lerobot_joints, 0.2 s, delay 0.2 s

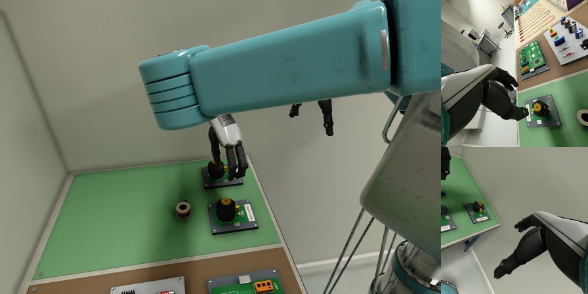R joints 26 -1 -60 118 -12 -113 55, 346 27 1081, 0 0 -100, 100 0 0, 96, tips 15 -12 123, 21 106 124, 4 106 125. L joints 69 41 -86 82 98 -105 -138, 370 274 1030, 0 0 -100, 100 -2 0, 54, tips 15 -12 124, 24 -81 125, 6 -82 125. Torso joints 488. Base. Camera -52 565 1434, 69 -45 -56, -56 -83 -1
{"right_j1.pos": 26.4, "right_j2.pos": -1.1, "right_j3.pos": -59.8, "right_j4.pos": 118.3, "right_j5.pos": -12.0, "right_j6.pos": -112.5, "right_j7.pos": 54.5, "right_grip.pos": 100, "right_thumb_x.pos": 15.0, "right_thumb_y.pos": -12.0, "right_thumb_z.pos": 123.1, "right_index_x.pos": 21.2, "right_index_y.pos": 105.6, "right_index_z.pos": 124.3, "right_middle_x.pos": 4.0, "right_middle_y.pos": 106.3, "right_middle_z.pos": 125.3, "left_j1.pos": 68.7, "left_j2.pos": 41.2, "left_j3.pos": -85.9, "left_j4.pos": 82.5, "left_j5.pos": 98.5, "left_j6.pos": -105.4, "left_j7.pos": -138.2, "left_grip.pos": 56, "left_thumb_x.pos": 15.1, "left_thumb_y.pos": -12.0, "left_thumb_z.pos": 124.3, "left_index_x.pos": 23.9, "left_index_y.pos": -80.7, "left_index_z.pos": 124.9, "left_middle_x.pos": 6.0, "left_middle_y.pos": -81.8, "left_middle_z.pos": 125.5, "t1.pos": 487.7, "forward.pos": 0.0, "left.pos": 0.0, "turn_left.pos": 0.0}

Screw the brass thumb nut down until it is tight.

{"done": true}
